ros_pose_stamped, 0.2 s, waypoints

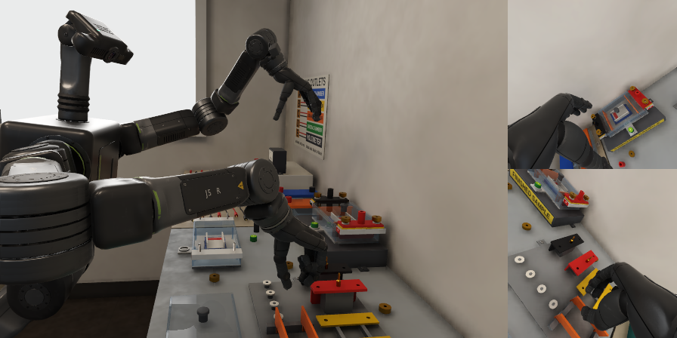R 494 -284 113, 1 1 -100, 94 33 1, 22, tips 15 28 125, 24 65 126, 6 65 125, -10 40 66, -21 39 60. L 587 144 386, 0 0 -100, -100 0 0, 96, tips 15 12 123, 21 -106 124, 4 -106 125, -13 -107 122, -28 -104 102. Base. Camera 326 -903 442, 13 97 -19, 99 -13 3
right_pose: {position: {x: 0.4943, y: -0.2839, z: 0.1133}, orientation: {x: 0.579, y: 0.816, z: 0.007, w: 0.002}}
right_gripper: {position: 0.0218}
right_thumb: {thumb_x: 0.0153, thumb_y: 0.0285, thumb_z: 0.1245}
right_index: {index_x: 0.0236, index_y: 0.0652, index_z: 0.1256}
right_middle: {middle_x: 0.0063, middle_y: 0.0654, middle_z: 0.1252}
right_ring: {ring_x: -0.0100, ring_y: 0.0402, ring_z: 0.0663}
right_little: {little_x: -0.0213, little_y: 0.0392, little_z: 0.0596}
left_pose: {position: {x: 0.5870, y: 0.1435, z: 0.3859}, orientation: {x: -0.707, y: 0.707, z: 0.000, w: 0.001}}
left_gripper: {position: 0.0960}
left_thumb: {thumb_x: 0.0151, thumb_y: 0.0120, thumb_z: 0.1231}
left_index: {index_x: 0.0211, index_y: -0.1056, index_z: 0.1242}
left_middle: {middle_x: 0.0040, middle_y: -0.1062, middle_z: 0.1253}
left_ring: {ring_x: -0.0125, ring_y: -0.1069, ring_z: 0.1215}
left_little: {little_x: -0.0281, little_y: -0.1044, little_z: 0.1022}
base: {forward: 0.0000, left: 0.0000, turn_left: 0.000}

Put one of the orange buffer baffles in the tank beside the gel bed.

right_pose: {position: {x: 0.5044, y: -0.3093, z: 0.1100}, orientation: {x: 0.651, y: 0.759, z: 0.002, w: -0.001}}
right_thumb: {thumb_x: 0.0154, thumb_y: 0.0283, thumb_z: 0.1245}
right_index: {index_x: 0.0238, index_y: 0.0645, index_z: 0.1253}
right_middle: {middle_x: 0.0063, middle_y: 0.0649, middle_z: 0.1253}
right_ring: {ring_x: -0.0100, ring_y: 0.0402, ring_z: 0.0667}
right_little: {little_x: -0.0207, little_y: 0.0392, little_z: 0.0596}
left_pose: {position: {x: 0.5869, y: 0.1437, z: 0.3862}, orientation: {x: -0.707, y: 0.707, z: -0.001, w: 0.000}}
base: {forward: -0.0001, left: 0.0002, turn_left: 0.000}
